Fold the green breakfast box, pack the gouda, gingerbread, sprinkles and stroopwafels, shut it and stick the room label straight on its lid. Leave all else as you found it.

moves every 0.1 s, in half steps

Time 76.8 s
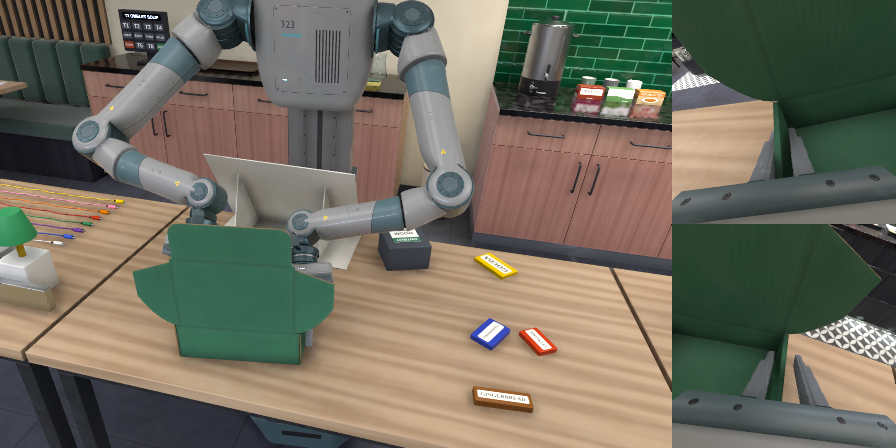C529 R428663438490577438400492506036e361598522 L490675430503560420401512505018e569609487

R512400556551502482500e472424455
R510426542539502487500e483446468
hold
R505486512510500496500
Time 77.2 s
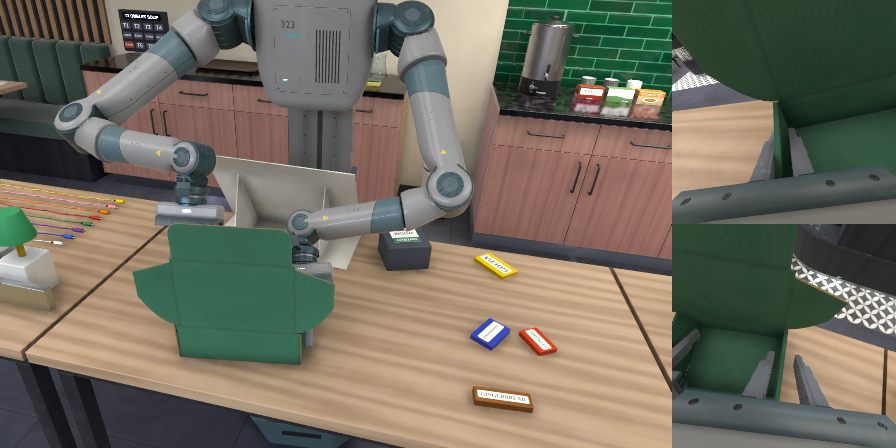C529 R429650445497590457400499506036e358588516 L490675430503560420401512505018e569609487

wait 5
R500500500
hold
hold
R501500502
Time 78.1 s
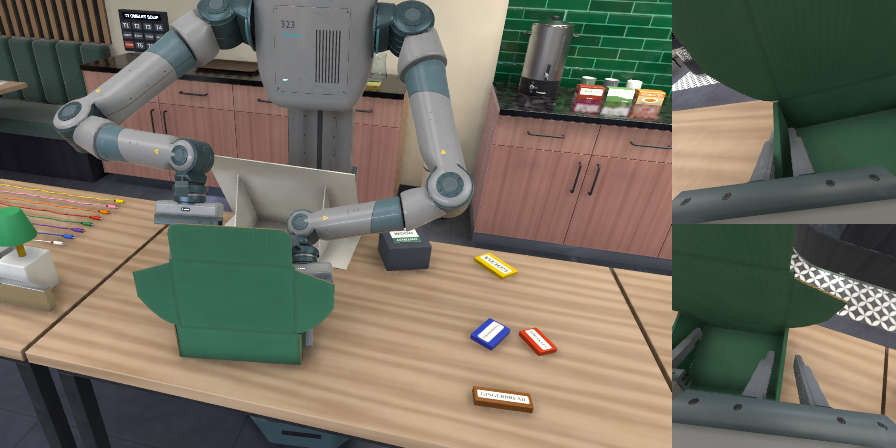C529 R429650446497591458400500506036e358588516 L490675430503560420401512505018e569609487

hold
hold
R547502494509498495484 L506506498496498495500
R593502488516496488500 L503504495499498496500
R633502480522496483500 L501502492500498494500
